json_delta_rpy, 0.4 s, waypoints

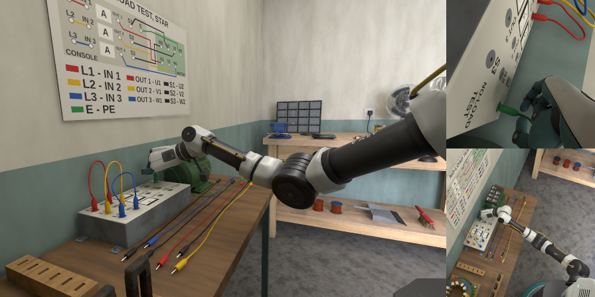R 716 -541 101, 69 -54 -49, 62 79 -1, 1, tips 16 38 104, 18 63 107, 6 45 63, -10 43 56, -22 42 51. Base. Camera 291 123 306, 25 -95 -17, -97 -25 -2

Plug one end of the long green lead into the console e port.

{"arm": {"position": {"x": 1.4, "y": 0.4, "z": 9.2}, "rotation": {"roll": 1.5, "pitch": 1.7, "yaw": 0.0}, "grip": 0.00, "thumb": {"thumb_x": 2.0, "thumb_y": 3.0, "thumb_z": 2.0}, "index": {"index_x": 1.0, "index_y": -8.5, "index_z": 0.9}, "middle": {"middle_x": 0.0, "middle_y": -0.9, "middle_z": 10.8}, "ring": {"ring_x": 0.0, "ring_y": -2.9, "ring_z": 9.8}, "little": {"little_x": 1.0, "little_y": -2.9, "little_z": 7.8}}, "base": {"forward": -0.1, "left": 0.0, "turn_left": 0.0}}
